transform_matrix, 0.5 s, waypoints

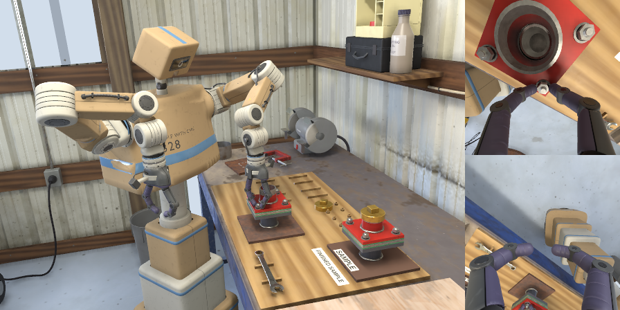R 301 -304 242, 0 1 -100, -100 0 0, 24, tips 0 -21 130, 0 20 130. L 354 73 137, 0 0 -100, 100 -7 0, 17, tips 0 18 146, 0 -16 147. Base. Camera 1109 -952 740, -61 73 -32, 78 62 -7
right matrix: -0.003 -1.000 0.001 0.301 -1.000 0.003 0.006 -0.304 -0.006 -0.001 -1.000 0.242; gripper: 0.024; thumb: 0.000 -0.021 0.130; index: 0.000 0.020 0.130
left matrix: 0.072 0.997 -0.001 0.354 0.997 -0.072 -0.002 0.073 -0.002 -0.001 -1.000 0.137; gripper: 0.017; thumb: 0.000 0.018 0.146; index: 0.000 -0.016 0.147
base: 0.000 0.000 0.000

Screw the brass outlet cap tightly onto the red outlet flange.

right matrix: -0.003 -1.000 0.000 0.301 -1.000 0.003 0.005 -0.304 -0.005 0.000 -1.000 0.242; gripper: 0.025
left matrix: 0.074 0.997 -0.001 0.355 0.997 -0.074 -0.002 0.073 -0.002 -0.001 -1.000 0.137; gripper: 0.042; thumb: 0.000 0.030 0.146; index: 0.000 -0.029 0.147
